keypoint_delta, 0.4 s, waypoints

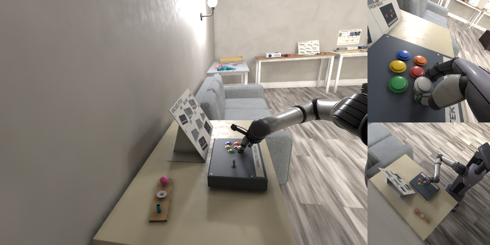R 218 478 823, -40 89 21, 49 1 87, 23, tips 13 21 105, 20 57 105, 6 57 105, -8 36 48. Base. Camera 553, -3 37 93, 100 9 0

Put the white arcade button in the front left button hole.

R500502500508499513493499488t501513497i500494499m499493498r500499501 B500501500
